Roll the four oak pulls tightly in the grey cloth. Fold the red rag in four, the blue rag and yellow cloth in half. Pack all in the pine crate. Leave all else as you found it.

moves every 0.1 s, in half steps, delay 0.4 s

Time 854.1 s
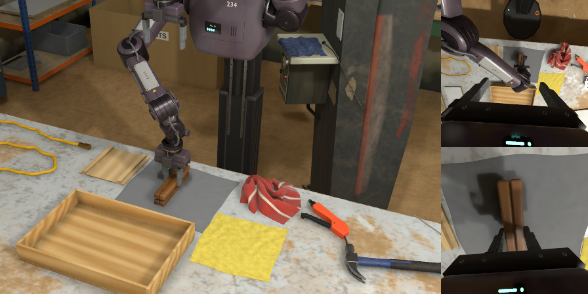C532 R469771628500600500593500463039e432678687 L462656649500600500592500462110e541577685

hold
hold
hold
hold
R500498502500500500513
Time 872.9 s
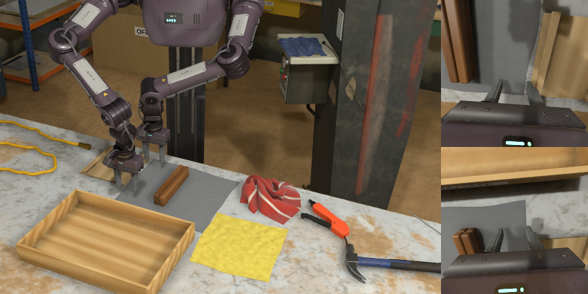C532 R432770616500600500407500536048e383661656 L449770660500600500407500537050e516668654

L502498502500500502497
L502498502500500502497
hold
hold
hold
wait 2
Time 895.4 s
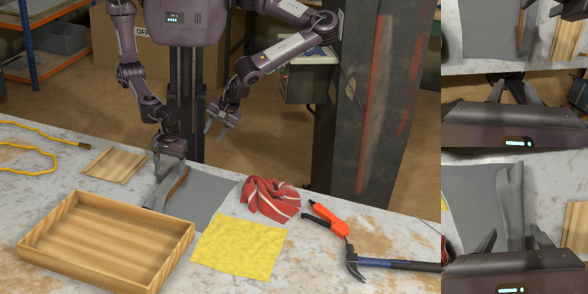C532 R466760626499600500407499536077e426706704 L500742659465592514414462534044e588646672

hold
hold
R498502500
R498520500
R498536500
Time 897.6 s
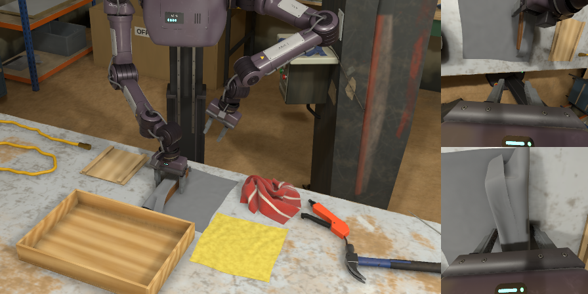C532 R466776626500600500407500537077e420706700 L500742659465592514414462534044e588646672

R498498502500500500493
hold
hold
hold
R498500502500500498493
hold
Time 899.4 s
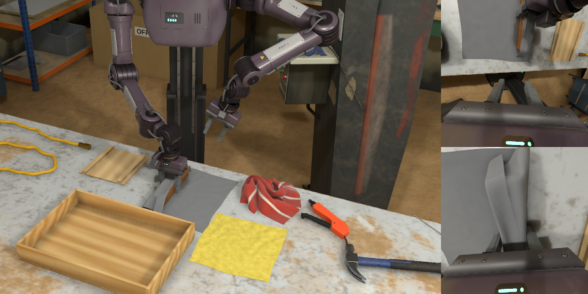C532 R467776626500600500407500537044e420706700 L500742659465592514414462534044e588646672

R498500502500500500460
hold
hold
hold
hold
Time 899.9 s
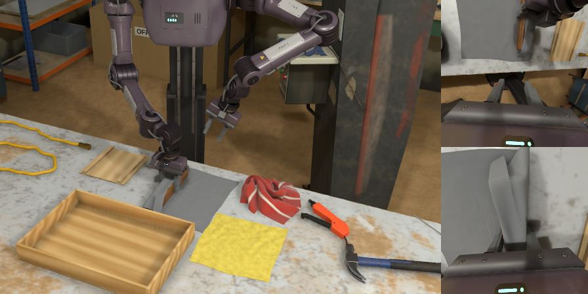C532 R466776626500600500407500537041e420706700 L500742659465592514414462534044e588646672

hold
hold
hold
hold
hold
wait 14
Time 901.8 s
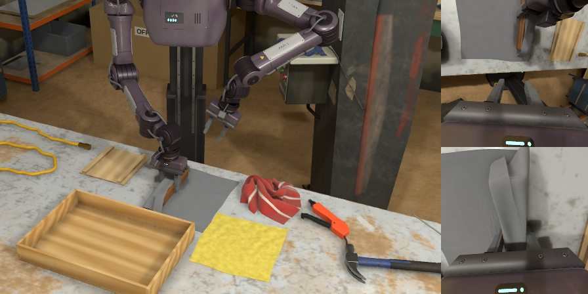C532 R467776626501600500407501537041e420706700 L500742659465592514414462534044e588646672

hold
hold
R496500502500500502500
hold
hold
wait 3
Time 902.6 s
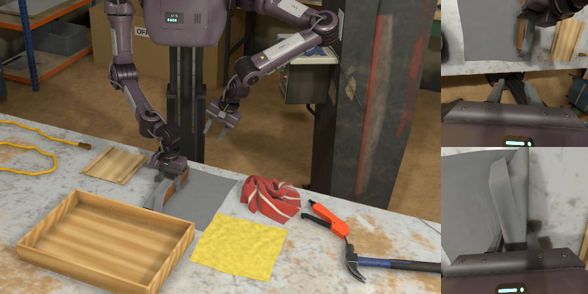C532 R467776626501600500407501537041e420706700 L500742659465592514414462534044e588646672

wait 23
R496500504
R495500509
R493500509
R493500511
R491500513
R492500517
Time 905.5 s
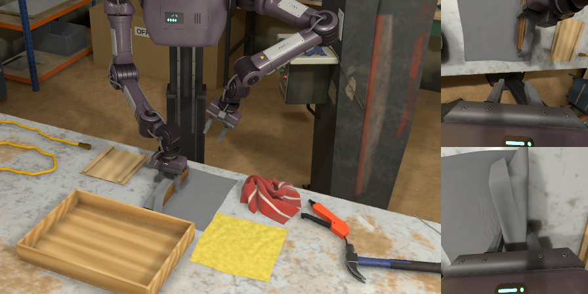C532 R467776626501600500407501537041e420706701 L500742659465592514414462534044e588646672

R490500519
R490500519
R492500519
R492500519
R492500519
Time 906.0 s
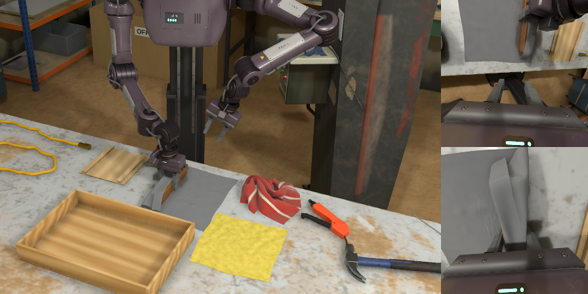C532 R465776629502600499407502537041e418707705 L500742659465592514414462534044e588646672

R492500519
R492500519
R492500519
R492500517
R492500517
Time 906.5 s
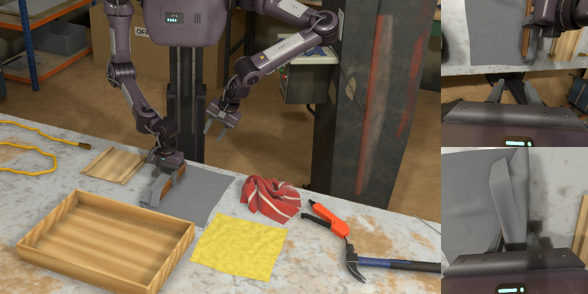C532 R464776634502600499407502537041e417707708 L500742659465592514414462534044e588646672

R492500515
R491500511
R489500507
R489500507
R489500507
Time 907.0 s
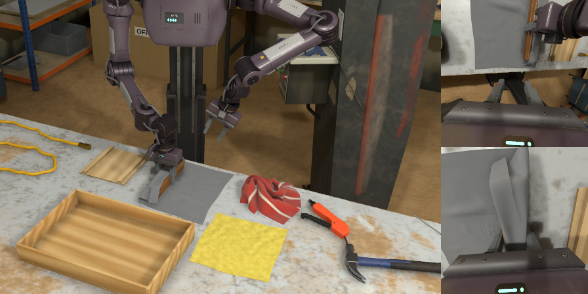C532 R462776638501600499407502537041e414708713 L500742659465592514414462534044e588646672

R491500509
hold
R496500502
hold
hold
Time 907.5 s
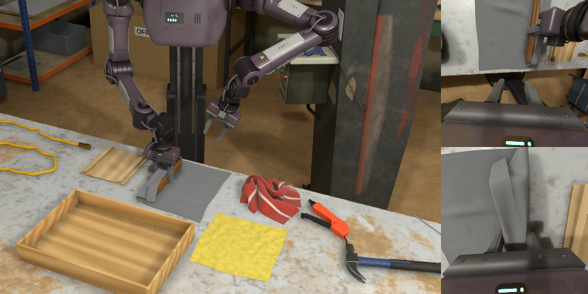C532 R460776640502600499407502537041e413708714 L500742659465592514414462534044e588646672

hold
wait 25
L486506500484496502540
R498500504 L474514499468494504540
L472516501462492506540
L472512499462492506540
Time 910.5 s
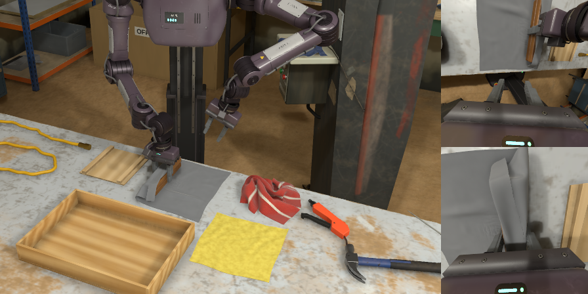C532 R459776640501600500407501537041e413708715 L500742659465592514414462534044e588646672

L472512499462492506540
R498500502 L470512499462492506540
L470512499462492506527e498534514
R498500504 L470510499462494506500e491540511
L472510501462494506500e486558520
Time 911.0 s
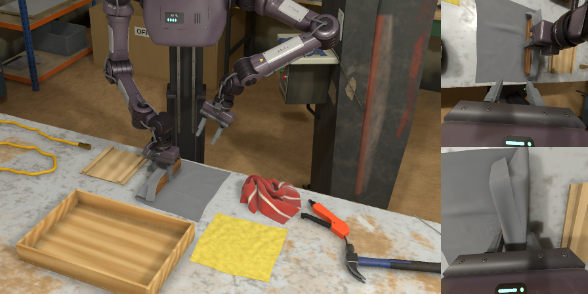C532 R459776641501600499407502537041e413708715 L493746658460590482413470540065e590652678

L474510501462492506500e477574525
R498500504 L476510501462492504500e464584522
L474508499462492504500e453588526
L472508499460492507500e447588532
R498500502 L472508501460494507500e441582533
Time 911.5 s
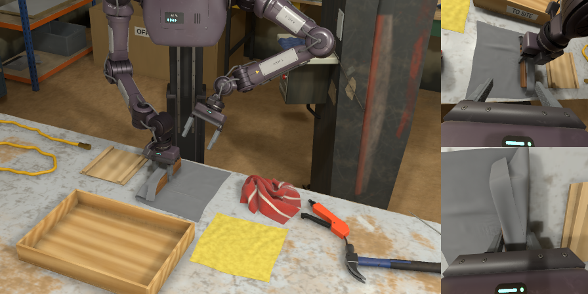C532 R459776641501600499407502537041e413707715 L486749658458576451412479542092e587666683

L472506501460494507500e443576543
R500500504 L472504501460492507500e444570557
L472506503460492505500e445562567
L472506503460492505500e444554571
L474506505462492506500e442546569
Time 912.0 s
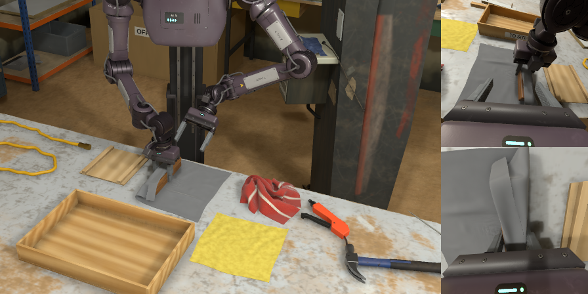C532 R459776641501600499407502537041e413708715 L480752657459555427410488542092e576684689

R498500502 L474506505464494506500e439538567
L474512503469496508500e440530557
L478518501475498509500e441524545
L478520501479500508500e440520539
L480520500481500506500e438516537
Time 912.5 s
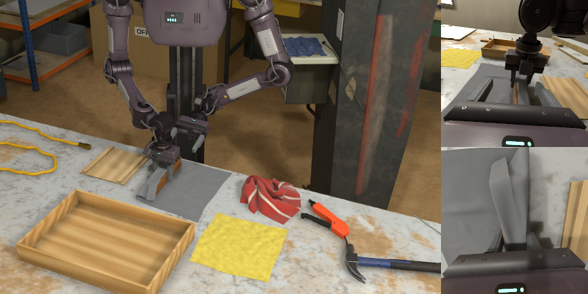C532 R460776641502600499407502537041e413707715 L472754658464520409407499537092e558702710

L486514502488500503500e456510523
L496506502496500502500
hold
hold
hold
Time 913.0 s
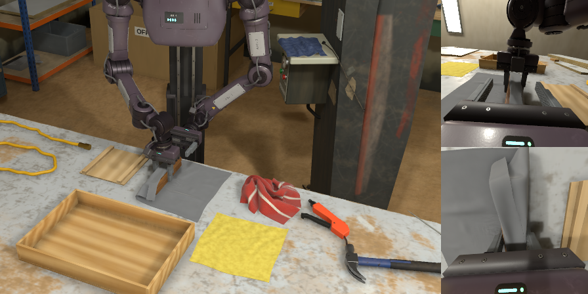C532 R460776641501600499407502537041e413708715 L467758658464500407407500536092e544706720

hold
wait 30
L500508502
L500516502e487502512
L498518502e486502516
L498520502e485500514
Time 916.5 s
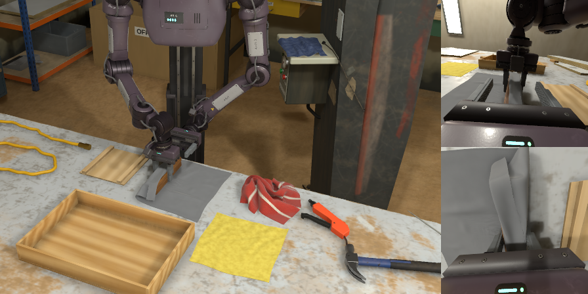C532 R460776641501600499407502537041e413708715 L466759658464500407407499536092e542707721

L500520502500500498500e483500512
L500520502e483500512
L500518502e481500510
L500518502e481498510
L500512502e489498505
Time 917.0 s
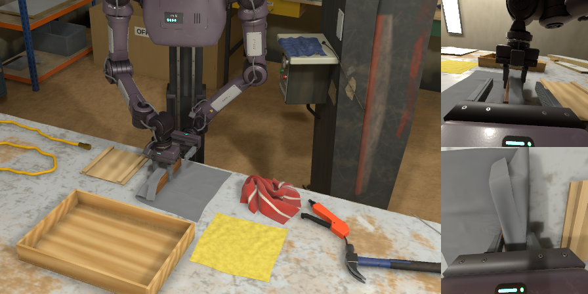C532 R460776641501600499407502537041e413708715 L466763658464500407407500536092e538707724

L500502502500502500500e498498500
Le502498500
L500500502500500500500
L500500502
hold
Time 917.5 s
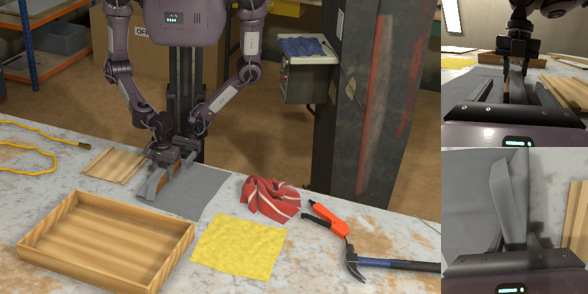C532 R460776641502600499407502537041e413708715 L466768658463500407407500537092e534707726

hold
L502498500
hold
hold
L500500500
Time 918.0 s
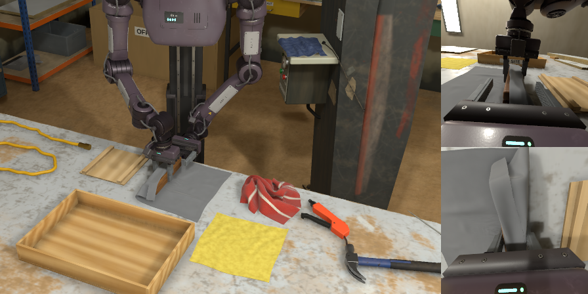C532 R460776641501600499407502537041e413707715 L466768658463500407407500537092e534707726

hold
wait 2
L500504502
L500510502
L500514502e483500510
L500514502e483500512
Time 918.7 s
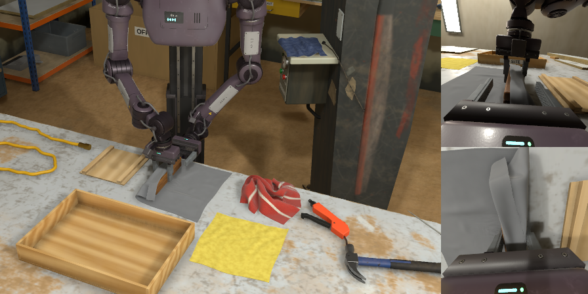C532 R460776641501600499407502537041e413707715 L466768658463500407407500537092e534707726

L500514504
L502514502
hold
hold
hold
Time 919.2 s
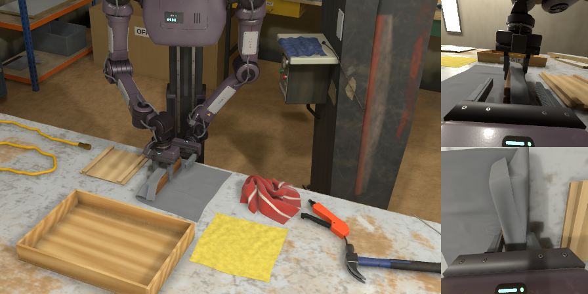C532 R460776641501600499407502537041e413708715 L466771658463500407407500537092e529707728

hold
hold
hold
hold
hold
hold
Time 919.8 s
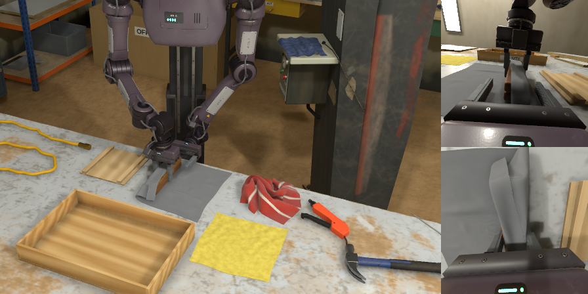C532 R460776641501600499407502537041e413708715 L467772658463500407407500537092e528707728

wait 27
L500500502500500500492
hold
hold
hold
hold
hold
L498498502500500500493
hold
hold
hold
L500500502500500500492
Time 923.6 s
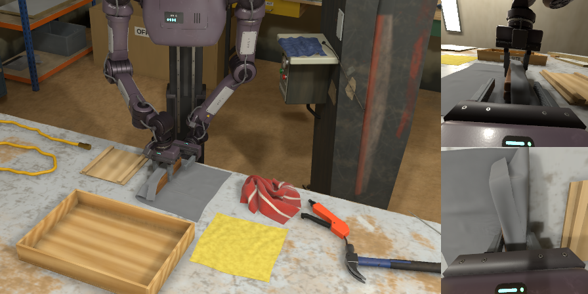C532 R460776641501600499407502537041e413708715 L466772658463500407407500537078e528707728

hold
hold
hold
L500498500500500500492
hold
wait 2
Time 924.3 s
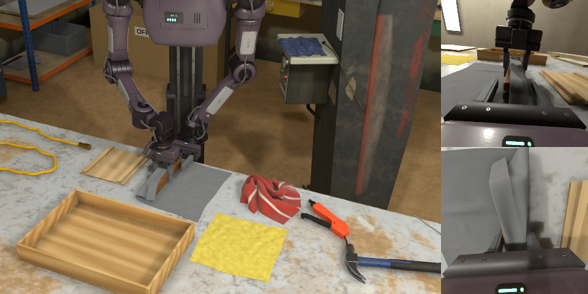C532 R460776641501600499407502537041e413708715 L466772658463500407407500537069e528707728

L500500502498500500493
hold
hold
hold
L500498502500500500492
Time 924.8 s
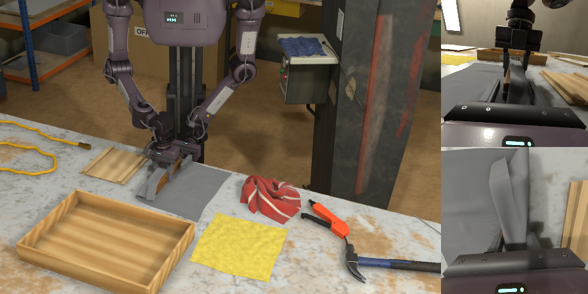C532 R460776641501600499407502537041e413708715 L466772658463500407407500537054e527707728

hold
hold
hold
L500500502500500500460
L500500502500500500460
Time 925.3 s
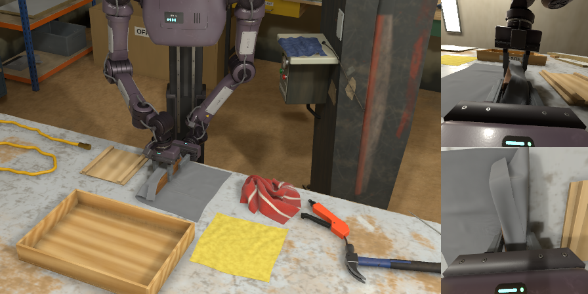C532 R460776641501600499407502537041e413708715 L466772658463500407407500537046e527707728

L500500502500500500460
hold
L510504499
R506504501
hold
hold
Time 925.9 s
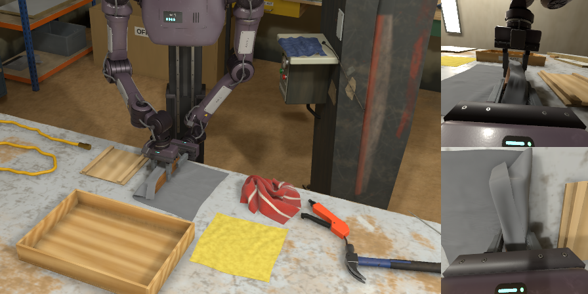C532 R458775642501600499407501537041e413707715 L465772658463499407407501537041e526707728

hold
hold
hold
hold
hold
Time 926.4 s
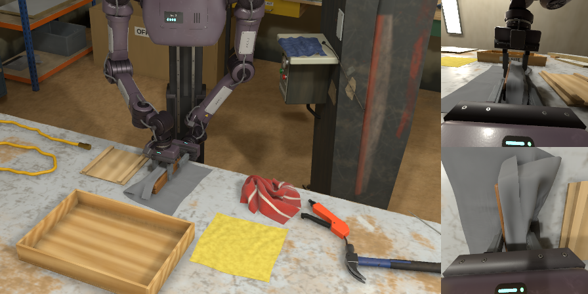C532 R459776642501600500407501536041e413708715 L466772658464499407407502536041e526707728

hold
hold
hold
hold
hold
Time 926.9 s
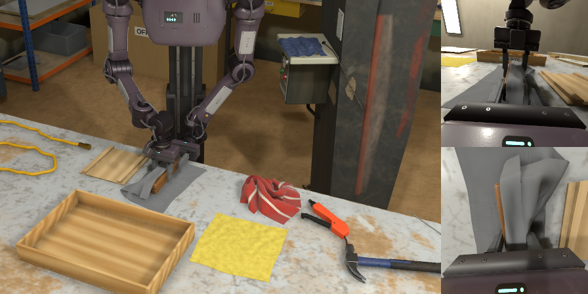C532 R459776642501600500407501536041e413708715 L465772658464499407407502536041e526707728

hold
hold
hold
hold
hold
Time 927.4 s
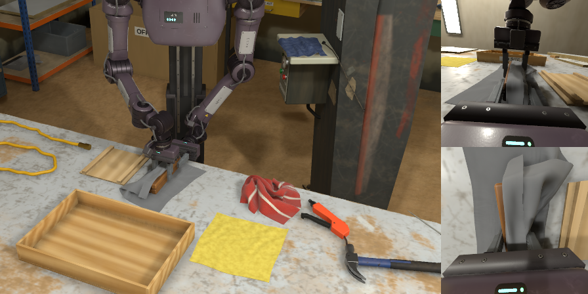C532 R459776642501600500407501536041e413708715 L465772658463499407407502537041e527707728

hold
hold
hold
hold
hold
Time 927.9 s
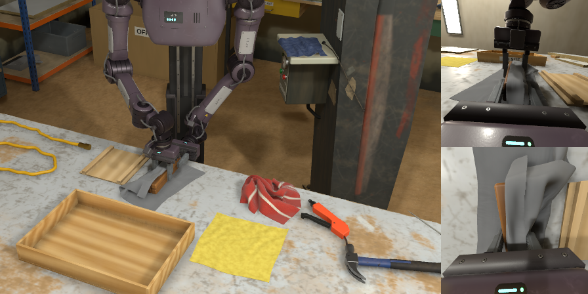C532 R459776642501600500407501536041e413708715 L465772658464499407407502536041e526707728

hold
hold
hold
hold
hold
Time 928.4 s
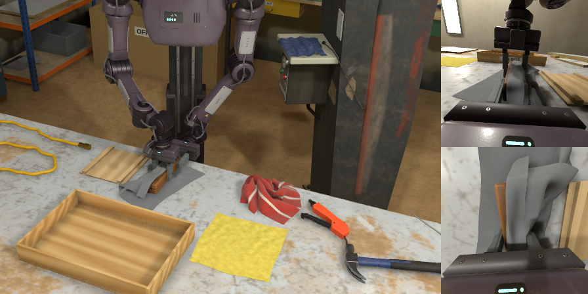C532 R459775642501600500407501536041e413708715 L466772658464499407407502536041e527707728

hold
hold
hold
hold
hold
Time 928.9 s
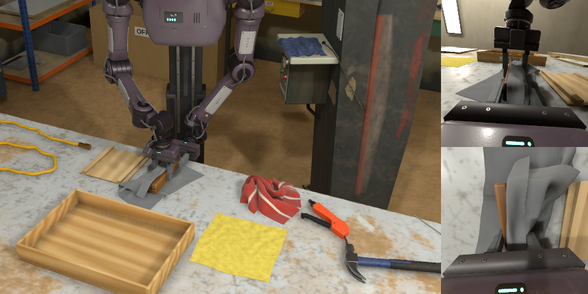C532 R459775642501600500407501536041e413708715 L466772658464499407407502536041e526707728

hold
hold
hold
hold
hold
